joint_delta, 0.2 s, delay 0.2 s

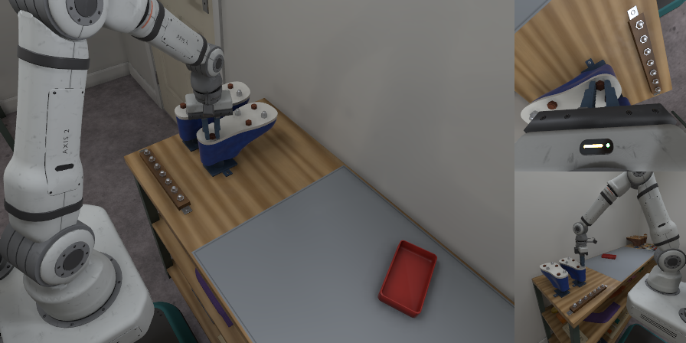R joints -25 22 113 0 45 -42, 491 198 152, 1 0 -100, -92 40 0, 16. Torso joints 441. Base. Camera 148 -484 810, 40 55 -73, 82 -57 2

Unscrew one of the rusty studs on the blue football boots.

R499498500498504002484 B500500500
